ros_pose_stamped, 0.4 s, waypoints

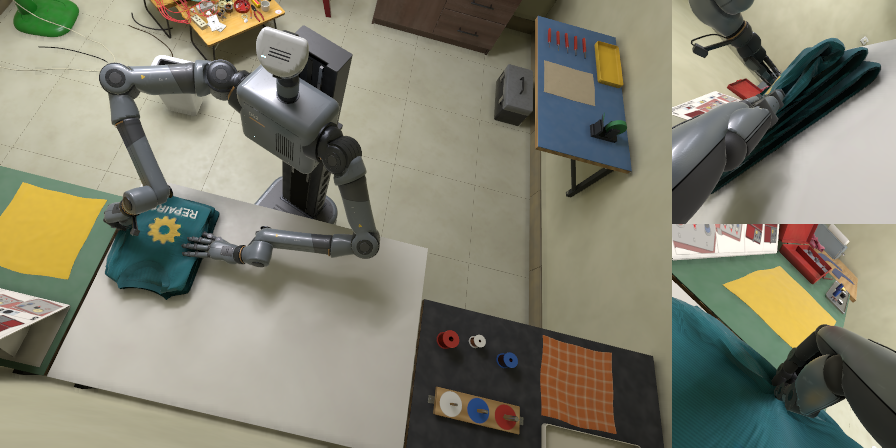R 583 -280 67, 0 0 -100, 50 -86 0, 0, tips 15 43 121, 24 53 124, 6 54 123, -13 50 121. L 478 -10 -7, 21 -40 -89, -37 81 -45, 28, tips 58 -103 74, 33 -142 97, 6 -153 102, -22 -144 98. Base. Camera 675 445 1324, -38 -11 -92, -54 83 13
right_pose: {position: {x: 0.5835, y: -0.2801, z: 0.0675}, orientation: {x: 0.966, y: 0.260, z: 0.001, w: 0.001}}
right_gripper: {position: 0.0000}
right_thumb: {thumb_x: 0.0154, thumb_y: 0.0434, thumb_z: 0.1213}
right_index: {index_x: 0.0240, index_y: 0.0526, index_z: 0.1236}
right_middle: {middle_x: 0.0056, middle_y: 0.0543, middle_z: 0.1234}
right_ring: {ring_x: -0.0128, ring_y: 0.0497, ring_z: 0.1212}
left_pose: {position: {x: 0.4783, y: -0.0103, z: -0.0065}, orientation: {x: -0.211, y: 0.950, z: -0.224, w: 0.058}}
left_gripper: {position: 0.0280}
left_thumb: {thumb_x: 0.0578, thumb_y: -0.1031, thumb_z: 0.0740}
left_index: {index_x: 0.0333, index_y: -0.1425, index_z: 0.0967}
left_middle: {middle_x: 0.0056, middle_y: -0.1527, middle_z: 0.1019}
left_ring: {ring_x: -0.0218, ring_y: -0.1438, ring_z: 0.0980}
base: {forward: 0.0000, left: 0.0000, turn_left: 0.000}

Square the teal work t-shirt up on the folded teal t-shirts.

right_pose: {position: {x: 0.5859, y: -0.2837, z: 0.0734}, orientation: {x: 0.966, y: 0.260, z: 0.000, w: 0.000}}
right_thumb: {thumb_x: 0.0225, thumb_y: 0.0762, thumb_z: 0.1015}
right_index: {index_x: 0.0220, index_y: 0.0320, index_z: 0.1127}
right_middle: {middle_x: 0.0056, middle_y: 0.0441, middle_z: 0.1183}
right_ring: {ring_x: -0.0130, ring_y: 0.0503, ring_z: 0.1212}
left_pose: {position: {x: 0.4778, y: -0.0092, z: -0.0142}, orientation: {x: -0.213, y: 0.953, z: -0.208, w: 0.050}}
left_gripper: {position: 0.0240}
left_thumb: {thumb_x: 0.0579, thumb_y: -0.1030, thumb_z: 0.0740}
left_index: {index_x: 0.0323, index_y: -0.1401, index_z: 0.0995}
left_middle: {middle_x: 0.0056, middle_y: -0.1477, middle_z: 0.1069}
left_ring: {ring_x: -0.0218, ring_y: -0.1437, ring_z: 0.0951}
